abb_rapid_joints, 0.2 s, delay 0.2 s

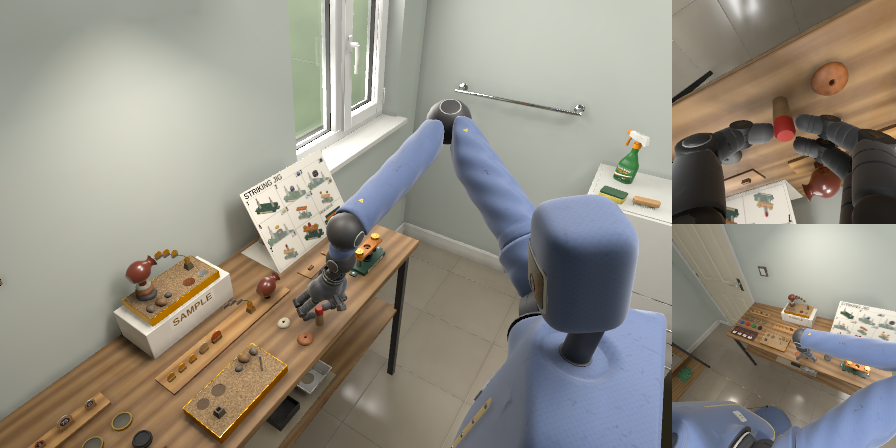R joints 119 40 -122 131 -68 -12 117, 664 -202 46, 34 -4 -94, 48 87 13, 23, tips 0 -23 158, 15 22 160, -15 23 160. Torso joints 566. Base. Camera 120 515 995, 45 -68 -58, -83 -55 0
MoveAbsJ [119.0,39.9,-122.0,131.4,-67.9,-11.7,117.0], vmax, fine, tool0;
g_MoveTo 23.0;
Set_thumb [0.0,-23.1,158.4];
Set_index [15.2,22.4,159.6];
Set_middle [-15.2,22.5,159.8];
Set_torso [566.4];
Set_base [0.0,0.0,0.0];

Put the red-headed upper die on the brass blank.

MoveAbsJ [118.9,39.9,-122.0,131.3,-67.9,-11.8,116.9], vmax, fine, tool0;
g_MoveTo 11.6;
Set_thumb [0.0,-18.2,158.3];
Set_index [15.2,21.4,159.9];
Set_middle [-15.2,15.3,159.9];
Set_base [0.1,0.0,0.0];
